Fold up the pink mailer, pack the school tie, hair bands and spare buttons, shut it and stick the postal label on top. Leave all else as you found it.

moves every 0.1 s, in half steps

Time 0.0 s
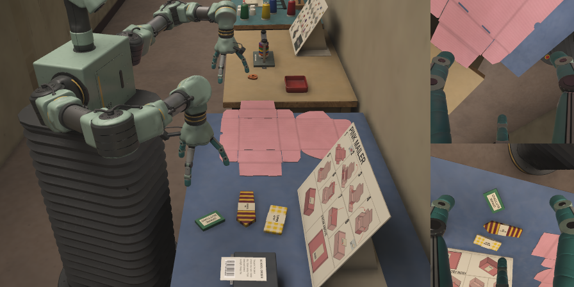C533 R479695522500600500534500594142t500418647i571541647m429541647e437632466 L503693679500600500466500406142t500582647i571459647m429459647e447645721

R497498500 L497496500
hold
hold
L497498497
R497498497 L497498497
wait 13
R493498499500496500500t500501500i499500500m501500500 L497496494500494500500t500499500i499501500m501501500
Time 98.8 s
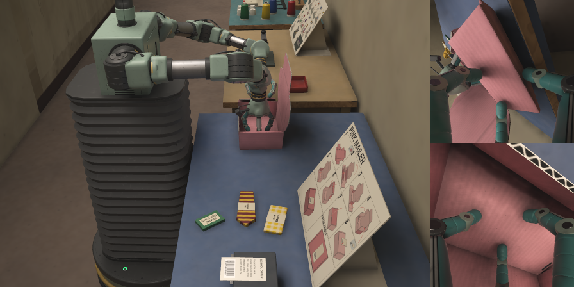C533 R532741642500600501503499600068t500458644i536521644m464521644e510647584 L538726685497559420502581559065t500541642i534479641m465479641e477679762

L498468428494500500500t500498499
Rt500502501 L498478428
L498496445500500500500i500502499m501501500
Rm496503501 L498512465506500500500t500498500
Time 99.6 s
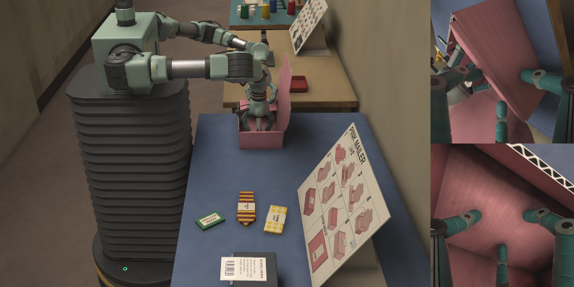C533 R532741642500600500503500600068t500458644i536521644m464521644e510647584 L538727673498567426502574567062t500538640i534480640m466480641e482679758

L498516482537500500500t500500502i499501501
L498514482538500501500m500502500
L497510483537502500500t500501502e542462474
Ri502504502 L497510483537502500500e542464471
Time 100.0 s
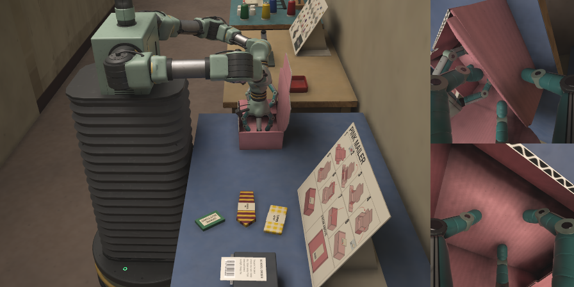C533 R532741642500600500503500600068t500458644i536521644m464521644e510647584 L538729672498581442502558581062t500539641i533480641m466480641e488673754

L498508484537500500500
L497508486537500500500
Ri502505502 L498506487537500500500
L500506489534500500500t500498500
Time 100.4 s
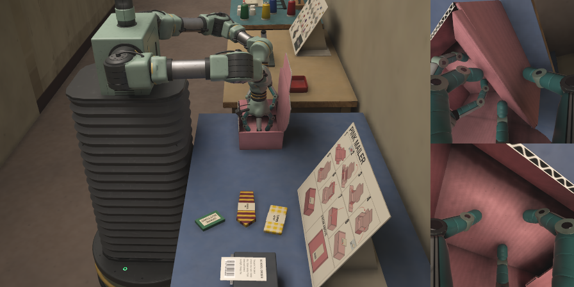C533 R532741642500600500503500600068t500458644i536521644m464521644e510647584 L537730670499592460503540592063t500541642i533480641m466481641e495667749

L500504492524500501500t500497499
Lt500496499
Ri502504502 Li501501500
Rt500501500m495502502 Lt500495499i501500500
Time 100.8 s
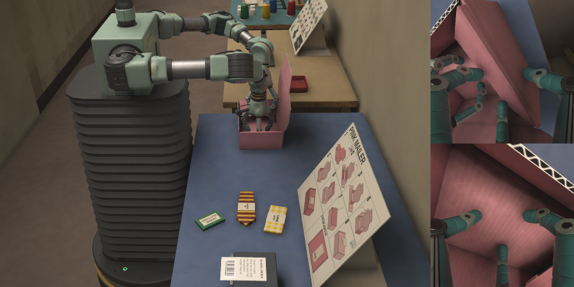C533 R532741642500600500503500600068t500458644i536521644m464521644e510647584 L538731670499595468503532595063t500542642i533481641m466481641e498665745

L499500499500500500500t500494498
hold
Rt500502500 Lt500494498
L499502499507500501500t500497499i493504491m507504491
L500504497520500500500t500498500i490506492m510506492
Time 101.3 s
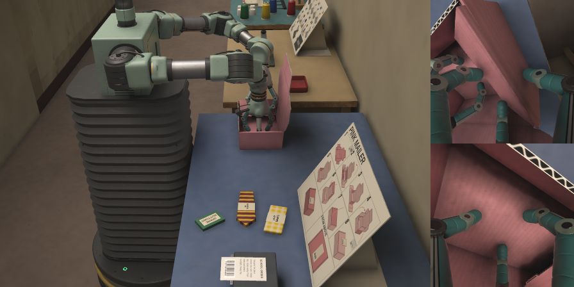C533 R532741642500600501503499600068t500458644i536521644m464521644e510647584 L537731670499595468503532595061t500541641i532481639m468481639e498665745

L500506497531500500500i490506493m510506493
L500506497537500500500i491505498m509506498
Ri503505502 L499508499538500498500i491506499m510506499
L500508500538500498500i489507500m511506500
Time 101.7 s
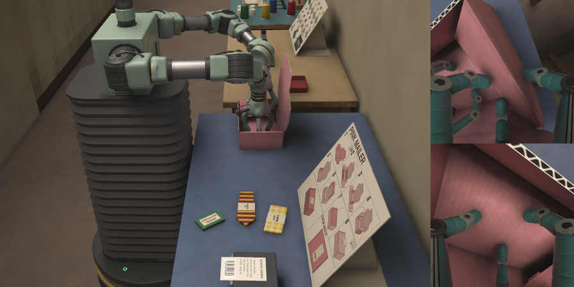C533 R532741642500600501503499600068t500458644i536521644m464521644e510647584 L537732670499599486503514599043t500541642i520488633m480488633e504661738

L500508503533500498500t500497499
L500508506t500486493i494504494m506504494
L502508510t500478489i488508487m511507488
Ri503504502m495502501 L502508513t500475487i484510483m515510484
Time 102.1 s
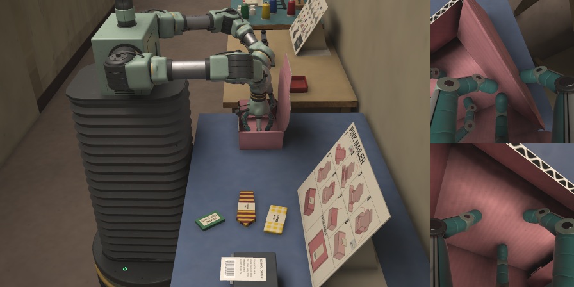C533 R532741641500600501503499600068t500458644i536521644m464521644e510647584 L537734671500600500503500600022t500533638i510493628m490493628e507658732

L500506511t500481490i488508490m511507490
L499506507t500481488i485509493m515509493
L500508508t500481485
L500510511t500480486i484510492m516510491
